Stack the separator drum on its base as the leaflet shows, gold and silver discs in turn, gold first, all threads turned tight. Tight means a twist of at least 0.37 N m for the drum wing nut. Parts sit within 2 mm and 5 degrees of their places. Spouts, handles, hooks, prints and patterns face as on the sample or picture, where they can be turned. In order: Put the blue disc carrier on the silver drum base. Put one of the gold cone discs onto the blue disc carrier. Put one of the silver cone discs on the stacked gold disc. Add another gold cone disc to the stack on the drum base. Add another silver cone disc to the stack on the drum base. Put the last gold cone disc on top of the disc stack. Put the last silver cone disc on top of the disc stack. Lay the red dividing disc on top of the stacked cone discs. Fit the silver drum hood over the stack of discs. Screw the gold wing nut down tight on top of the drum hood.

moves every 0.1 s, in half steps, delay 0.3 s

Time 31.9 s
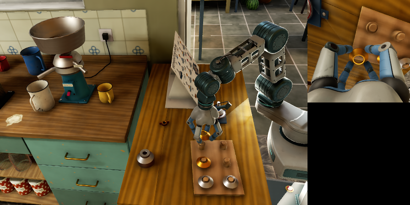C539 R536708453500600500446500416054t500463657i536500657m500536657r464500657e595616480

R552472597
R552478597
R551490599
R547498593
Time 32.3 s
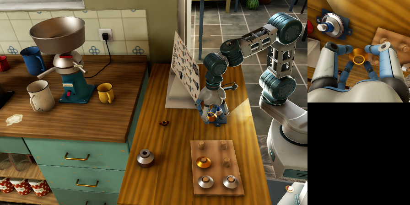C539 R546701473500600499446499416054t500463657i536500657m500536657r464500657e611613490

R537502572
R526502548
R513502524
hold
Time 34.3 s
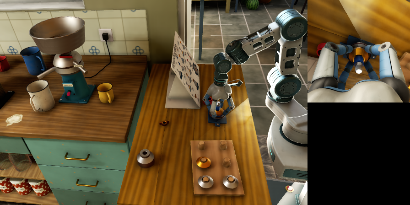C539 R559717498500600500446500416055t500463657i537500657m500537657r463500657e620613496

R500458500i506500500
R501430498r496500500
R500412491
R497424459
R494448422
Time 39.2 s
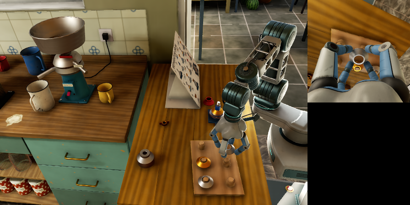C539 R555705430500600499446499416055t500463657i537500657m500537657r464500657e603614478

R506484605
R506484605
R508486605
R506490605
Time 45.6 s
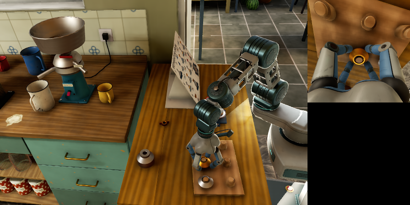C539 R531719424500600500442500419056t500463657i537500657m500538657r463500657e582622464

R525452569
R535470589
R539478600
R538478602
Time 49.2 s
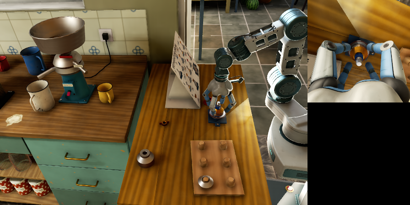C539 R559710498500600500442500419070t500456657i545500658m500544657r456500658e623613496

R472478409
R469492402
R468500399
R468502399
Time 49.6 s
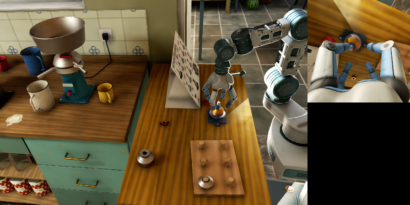C539 R556697488500600500442500419071t500455658i545500658m500545657r455500658e626613495

R470504400
R470508400
R470512400
R470514400e440510459
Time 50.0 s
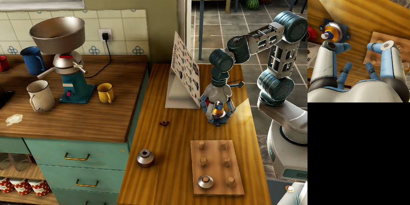C539 R549697467500600501442501419071t500455658i545500658m500545657r455500658e616613491

R469516402e440514454
R470518404
R469520402
R469520402
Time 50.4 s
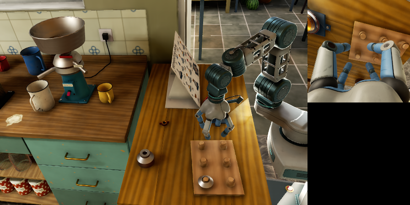C539 R543699445500600501442501419071t500455658i545500658m500545657r455500658e603614482

R471518402
R471518402
R471522407
R474526415
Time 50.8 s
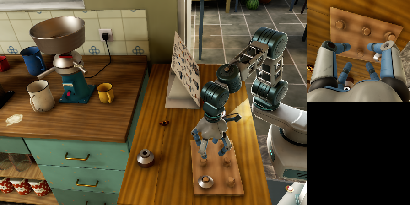C539 R536703424500600500442501419071t500455658i545500658m500545657r455500658e591617470

R479524435
R488520459
R495510482
R498502495
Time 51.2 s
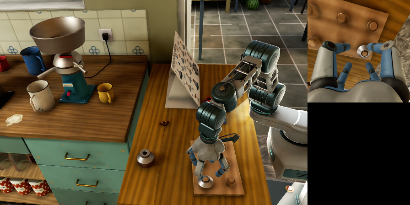C539 R531708405501600500442501419071t500455658i545500658m500545657r455500658e580622455

hold
hold
R502518501
R502536501
R502544501
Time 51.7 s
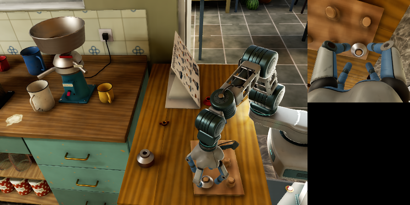C539 R529710401500600500442500419071t500455658i545500658m500545657r455500658e578624450

R502540501t500506500i495500500m500495500r505500500
R502526501
R500512500t500506500i495500500r505500500
Rt500505500i495500500m500496500r505500500
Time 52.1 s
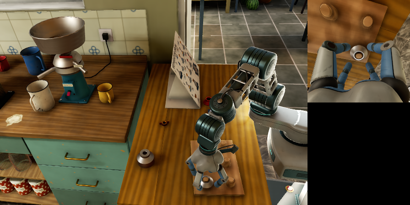C539 R530716401500600500442500419071t500455658i545500658m500545657r455500658e577625449

Ri495500500m500496500r504500500
Ri498500500m500499500r502500500
R500496500t500505498i494500498m500494498r506500498
R500482500t500506498i492500498m500493498r507500498
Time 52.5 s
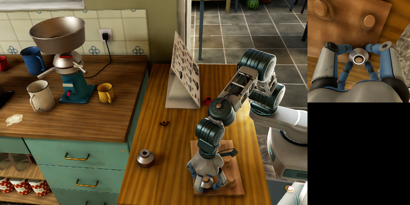C539 R530720401500600500442500419059t500462658i540500658m500540657r461500657e576626449

R503466504
R507450519m500493498r507500498
R513444539i493500498m500492498
R521456569
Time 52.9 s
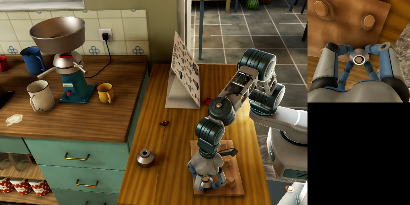C539 R530719401500600500442500419054t500465657i537500657m500538657r464500657e576625449

R527474592
R531482603
R531484603
R531484603
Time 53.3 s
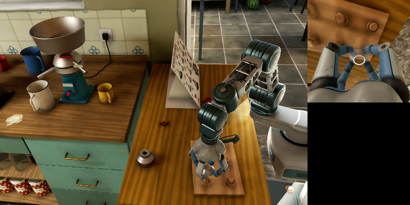C539 R532708409500600500442500419053t500465657i537500657m500538657r464500657e582621457

R531486603
R531486605
R531484603
R531484603
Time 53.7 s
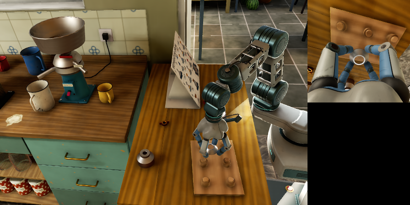C539 R539705431499600499442499419053t500465657i537500657m500537657r464500657e594616473

R531484603
R531484603
R531486603
R531488603
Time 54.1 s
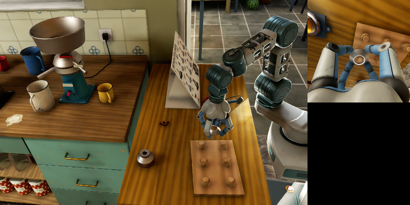C539 R546702453500600499442499419053t500465657i537500657m500537657r464500657e607613485

R530492602
R530498600
R529502593
R522504572e524500515
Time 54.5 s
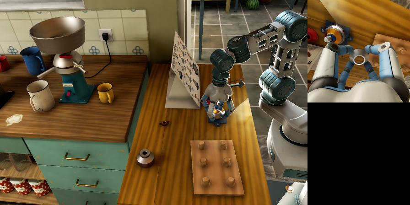C539 R552699475500600499442499419053t500465657i537500657m500537657r464500657e620613493

R515504549
R509502524
R501500507
hold
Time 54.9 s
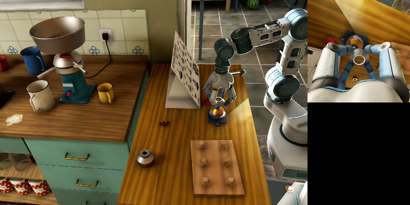C539 R558699495500600499442499419053t500465657i537500657m500537657r464500657e627613496

hold
R500518500
R500536500
R500552500
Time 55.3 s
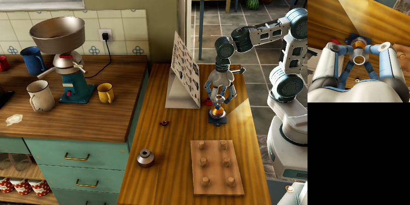C539 R559699498500600500442500419053t500465657i537500657m500537657r464500657e628613497

R500556500
R500550500
R500536500t500503499i495501498m500495499r504500499
R500520500t500501500i498500500m500498500r501500500
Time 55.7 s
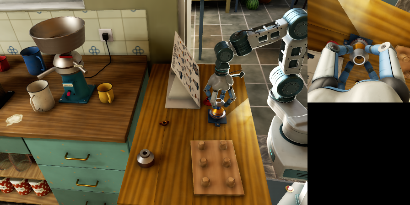C539 R559706498500600500442500419053t500465657i537500657m500537657r464500657e626613497

Rt500499500i501500500m500501500r499500500
R500502500t500497500i503500500m500503500r497500500
R500498500t500495500i505500500m500505500r495500500
R500484500t500490500i508500500m500509500r492500500
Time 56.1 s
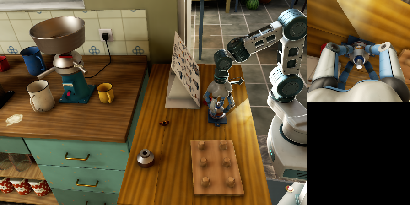C539 R559714498500600500442500419054t500465657i537500657m500538657r464500657e622613497

R500464500t500493500i506500500m500505500r494500500
R500438500m500502500
R498422508t500501500i499500500r500500501
R494446537500504500500t500504499i493500499m500495499r506500499
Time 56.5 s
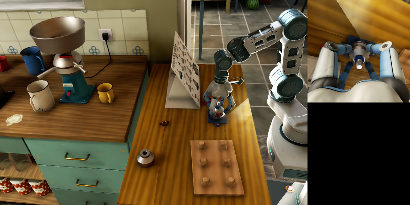C539 R559713498500600500442500419064t500460657i542500658m500543657r459500657e623613497

R486484568501510498500t500502500i498500500m500497500r502500500
R481520588499516497500t500503500i495500499m500495500r505500499
R481540593500520500500t500499501i501500501m500500501r498500501
R484552585502522501500i501500500
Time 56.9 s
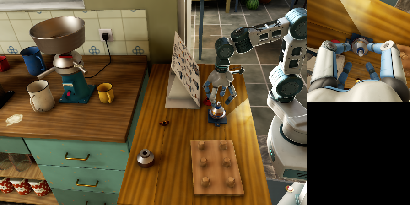C539 R559700501499600500441500419069t500457657i543500657m500545657r457500658e628613497

R487556571502522501500t500499500
R488552550502520501500r499500500
R493540530502514501500i501500500
R499520513
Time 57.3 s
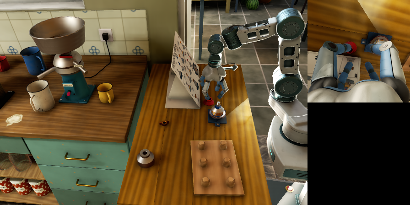C539 R555707519501600500431500428065t500458658i541500657m500542658r458500658e619614501

R501506503
hold
hold
R500514500500502500500t500505500i495500500m500494500r505500500
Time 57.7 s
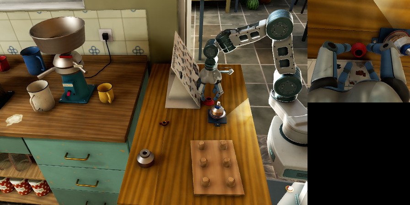C539 R553715527501600500424500435066t500458657i542500657m500542658r458500658e613616504

R500526500
R500532500r505500500
R501528498t500509500i491500500m500490500r510500500
R501518498t500512500i488500500m500487500r512500500
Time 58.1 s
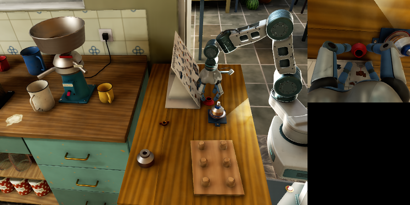C539 R554716527500600500423500436064t500459657i542500657m500542658r458500658e613616505

R500508500t500512500i488500500m500487500r512500500
Rt500505500i490500500m500494500r506500500
R500500500t500505500i495500500m500495500r506500500
Rt500501499i499500499m500497499r502500499
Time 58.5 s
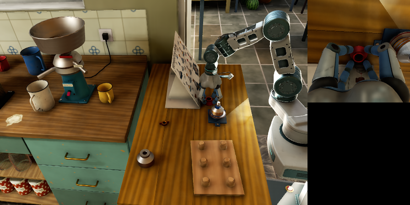C539 R554722527501600500423500436044t500469657i533500657m500531658r468500658e610617505

R500498500t500504498i495500497m500492497r506500497
R500486500t500505497i492500496m500490495r508500496
R500470500t500505498m500491496
R501448494i493500497
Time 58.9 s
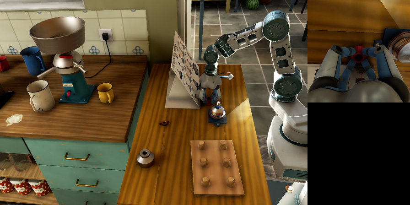C539 R554722527500600500423500436031t500475658i525500658m500525658r475500658e610617505

R502432486
R505424469
R509424453t500506498i492500497m500490496r509500497
R513434435i491500496m500489495r510500496
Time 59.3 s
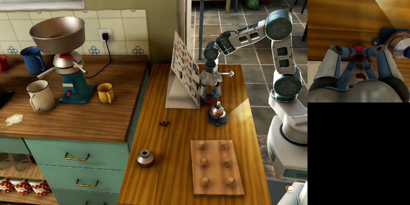C539 R554716526500600500423500436029t500475657i524500656m500523657r476500657e613616504

R515448421t500507498i490500496m500488495
R516472415t500507497
R517492417
R513502435
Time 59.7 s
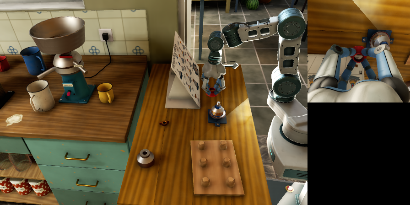C539 R556700517500600501423500436029t500476657i524500656m500523657r476500657e622613499

R508504455
R504504478
hold
hold
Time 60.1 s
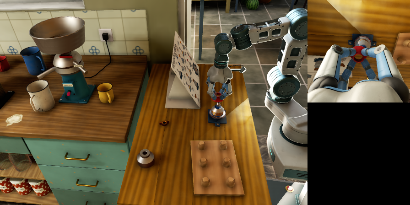C539 R559697501500600501423500436028t500476657i524500656m500523657r476500657e628613496

hold
R500512500
R498528499
R498542499
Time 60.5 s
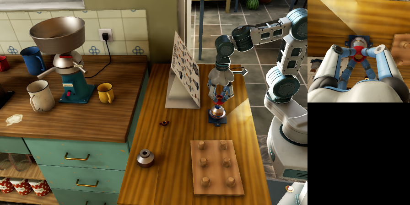C539 R559697498500600500423500436028t500476657i524500656m500523657r476500657e629613495

R500546500
R500538500
R500528500t500505498i493500497m501491496r508500496
R500516500t500502499i498500499m500497499r503500499
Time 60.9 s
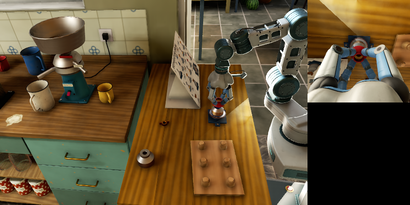C539 R559702498501600500423500436028t500476657i524500656m500523657r476500657e627613496

R500506500t500499500i501500500m500501500r499500500
Rt500497500i503500500m500503500r497500500
R500498500t500495500i505500500m500505500r495500500
R500484500t500492500i508500500m500509500r492500500
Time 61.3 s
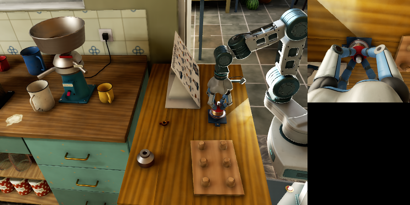C539 R559709498501600500423501436029t500476657i524500656m500523657r476500657e624613496

R499466497i507500501m500508500
R485446489t500487501i513500501m500514500r486500501e509500504
R469438477i511500501
R446458459
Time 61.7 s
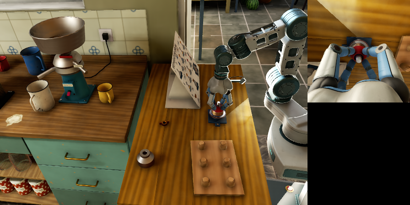C539 R559708498500600500423500436039t500470657i529500657m500528657r471500657e625613496

R423484442r496500500
R413500435
R415500436
R415500436
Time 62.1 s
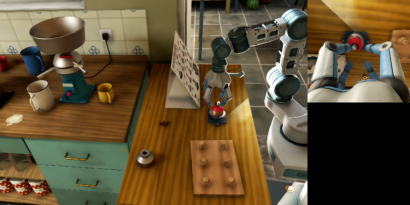C539 R553697493500600500423500436064t500458658i541500658m500541658r459500658e622613495

R415502436
R415506436
R417506437
R417508437
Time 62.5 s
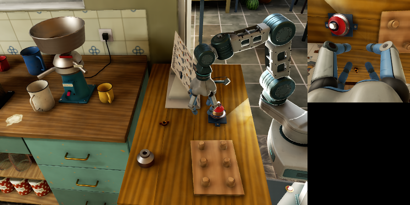C539 R535696479501600500423501436066t500458658i542500658m500542658r457500658e603615490

R415512436
R415514436
R417512437
R417512437
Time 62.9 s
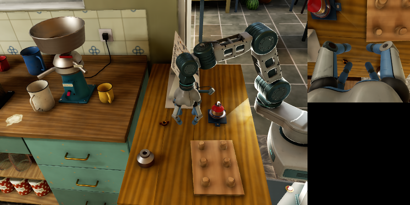C539 R517698466501600500423501436066t500458658i542500658m500542658r457500658e585619481

R417512437
R414514438e423554447
R416514439e424562445
R420518440
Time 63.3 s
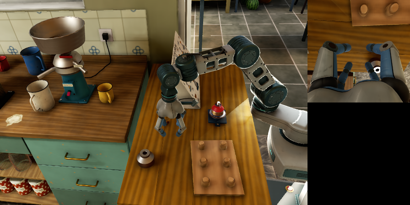C539 R499700452501600500423501436066t500458658i542500658m500542658r457500658e567627471

R427522444
R445522457
R464518474
R483508490
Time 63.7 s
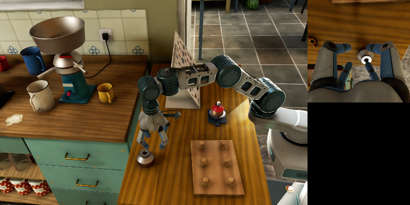C539 R481703439501600500423501436066t500458658i542500658m500542658r457500658e550640458

hold
R500500500
R500500500
R499502502t500506500i494500500m500495500r506500500
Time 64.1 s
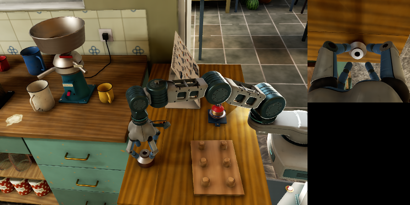C539 R473707432501600500423501436066t500458658i542500658m500542658r457500658e542649450

R497512505
R497524512t500502500i498500500m500498500r502500500e503492504
R498530508t500505498i493500498m500493498r508500498
R501530503t500505500i495500500m500495500r506500500
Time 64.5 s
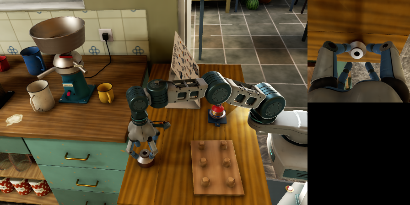C539 R472707432500600500423500436064t500458658i542500658m500542658r458500658e542648450

R502520501t500511500i489500500m500489500r512500500
R499508502t500502500i496500499m500497499r503500499
Rt500508497i487500495m500487496r513500495
Rt500504500i496500500m500496500r503500500
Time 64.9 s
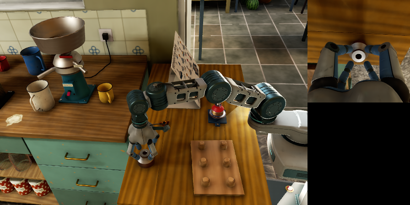C539 R472713434501600500423501436051t500465657i535500657m500535657r466500657e542648451

Rt500503501i502500501m500502501r498500501
R500498500t500501500i496500499m500497499r504500499
R500486500t500506496i486500494m500487494r514500494
R504468502t500512494i478500490m500478490r522500490
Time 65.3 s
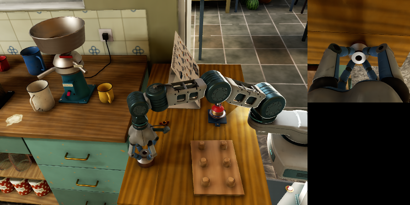C539 R472714434500600500423500436038t500472657i529500657m500529657r472500657e542648451

R515448509
R528440520t500510495m500481491
R552452540
R574470554
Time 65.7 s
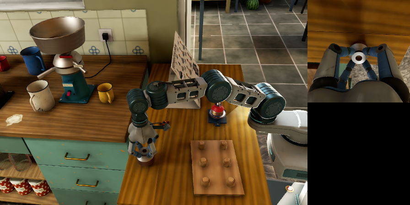C539 R473710434500600500423500436036t500473656i527500656m500528656r473500656e542647451

R585478564t500510496
R586480562
R585480559
R586480562
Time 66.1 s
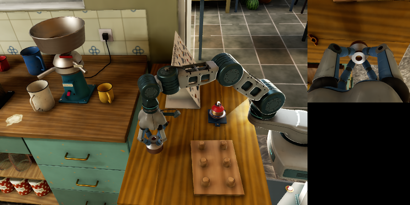C539 R485701443500600500423500436036t500473655i527500656m500527656r473500656e553635459

R585480564
R584480561
R582480560
R584480561
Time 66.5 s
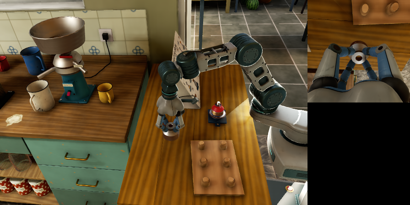C539 R503697457500600500423500436036t500473655i527500656m500527656r473500656e571623471

R584482561
R584482561
R584480561
R584480561
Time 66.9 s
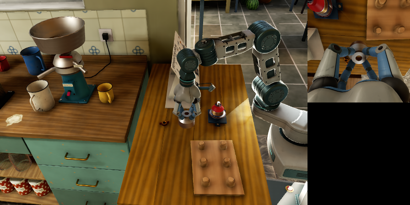C539 R521693470500600500423500436036t500473655i527500656m500527656r473500656e589616481

R584484561e585496535
R584490561
R581496562
R574502554
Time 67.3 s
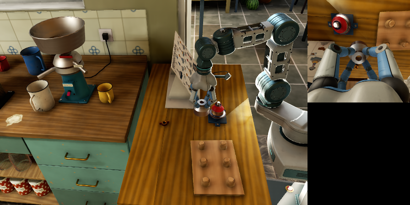C539 R539689483500600500423500436036t500473655i527500656m500527656r473500656e608613488

R557504542t500509496i480501490r520501490
R539502529
R519502516t500509497i480501490r520501490
Ri480501490r520501490
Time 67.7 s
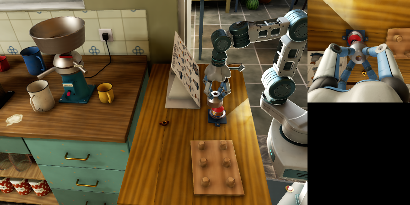C539 R555689495500600500423500436036t500473655i527500656m500527656r473500656e625613493

Ri480501490r520501490
Ri480501490r520501490
R498502499i480501490r520501490
R500516500i480501490r520501490
